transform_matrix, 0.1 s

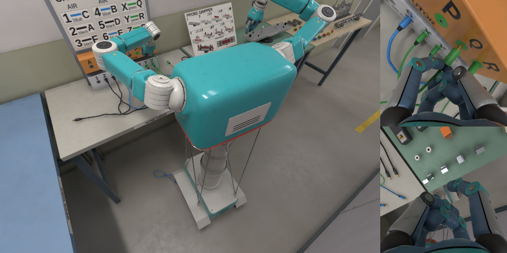R 401 -404 1118, 19 7 -98, -92 -33 -20, 0, tips 0 18 96, 15 0 123, 0 -16 67, -15 0 123. L 614 163 1003, 56 9 -82, 81 14 57, 0, tips 0 -18 96, 8 0 121, 0 16 68, -8 0 121. Base. Camera -424 404 1597, 55 -29 -78, -45 -89 1
right matrix: 0.337 -0.922 0.190 0.401 -0.942 -0.330 0.069 -0.404 -0.001 -0.202 -0.979 1.118; gripper: 0.000; thumb: 0.000 0.018 0.096; index: 0.015 0.000 0.123; middle: 0.000 -0.016 0.067; ring: -0.015 0.000 0.123
left matrix: -0.165 0.813 0.558 0.614 0.986 0.138 0.091 0.163 -0.003 0.566 -0.824 1.003; gripper: 0.000; thumb: 0.000 -0.018 0.096; index: 0.008 0.000 0.121; middle: 0.000 0.016 0.068; ring: -0.008 0.000 0.121
base: 0.000 0.000 0.000

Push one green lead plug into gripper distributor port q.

right matrix: 0.337 -0.922 0.190 0.400 -0.942 -0.330 0.069 -0.404 -0.001 -0.202 -0.979 1.118; thumb: 0.000 0.023 0.084; middle: 0.000 -0.016 0.075
left matrix: -0.165 0.812 0.559 0.618 0.986 0.138 0.091 0.163 -0.004 0.567 -0.824 1.004; thumb: 0.000 -0.024 0.085; index: -0.005 0.000 0.113; middle: 0.000 0.017 0.076; ring: 0.004 0.000 0.114
